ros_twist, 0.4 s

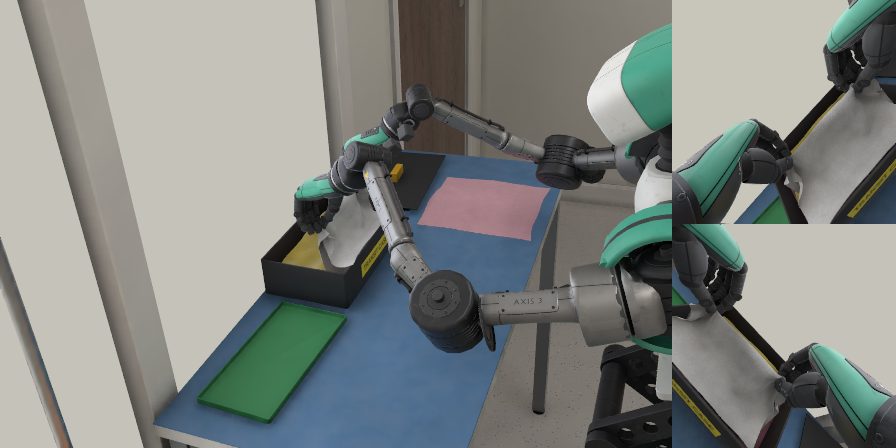R 686 -200 136, 15 5 -99, 95 27 15, 0, tips 21 50 121, 22 63 125, 6 47 125, -13 51 122, -27 52 109. L 689 -25 141, 16 -4 -99, -94 29 -16, 0, tips 18 -48 123, 21 -59 124, 5 -46 125, -13 -49 122, -28 -51 109. Base. Camera 111 1100 849, 38 -78 -49, -92 -40 -8

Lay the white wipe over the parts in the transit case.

right_twist: {linear: {x: 0.048, y: 0.000, z: -0.036}, angular: {x: 0.01, y: -0.04, z: 0.00}}
right_gripper: {position: 0.000}
right_thumb: {thumb_x: 0.000, thumb_y: 0.000, thumb_z: 0.000}
right_index: {index_x: 0.000, index_y: 0.000, index_z: 0.000}
right_middle: {middle_x: 0.000, middle_y: 0.000, middle_z: 0.000}
right_ring: {ring_x: 0.000, ring_y: 0.000, ring_z: 0.000}
right_little: {little_x: 0.000, little_y: 0.000, little_z: 0.000}
left_twist: {linear: {x: 0.048, y: 0.001, z: -0.035}, angular: {x: -0.02, y: -0.03, z: 0.00}}
left_gripper: {position: 0.000}
left_thumb: {thumb_x: 0.000, thumb_y: 0.000, thumb_z: 0.000}
left_index: {index_x: 0.000, index_y: 0.000, index_z: 0.000}
left_middle: {middle_x: 0.000, middle_y: 0.000, middle_z: 0.000}
left_ring: {ring_x: 0.000, ring_y: 0.000, ring_z: 0.000}
left_little: {little_x: 0.000, little_y: 0.000, little_z: 0.000}
cmd_vel: {linear: {x: 0.000, y: 0.000}, angular: {z: 0.000}}
